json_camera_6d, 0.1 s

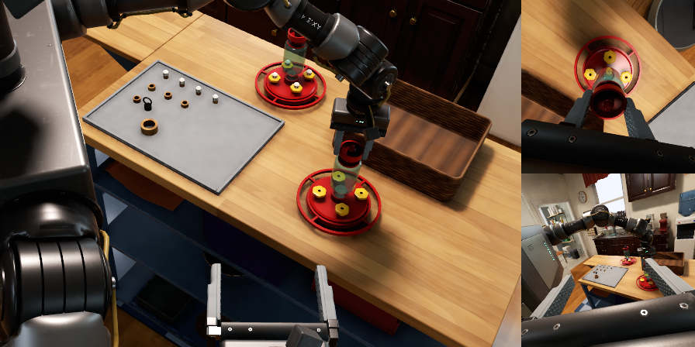R 9 120 712, -4 -70 72, 100 3 8, 110. L 191 -49 1304, -7 66 75, -99 -16 5, 49. Camera 1985, 7 -67 -74
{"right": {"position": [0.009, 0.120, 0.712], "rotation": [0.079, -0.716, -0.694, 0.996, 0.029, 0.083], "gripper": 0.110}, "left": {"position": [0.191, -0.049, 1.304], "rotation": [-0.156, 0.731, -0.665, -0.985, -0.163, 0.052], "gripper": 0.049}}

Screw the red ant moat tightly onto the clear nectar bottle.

{"right": {"position": [0.012, 0.120, 0.713], "rotation": [0.081, -0.716, -0.693, 0.996, 0.031, 0.085], "gripper": 0.110}, "left": {"position": [0.190, -0.039, 1.314], "rotation": [-0.327, 0.691, -0.645, -0.943, -0.288, 0.169], "gripper": 0.039}}
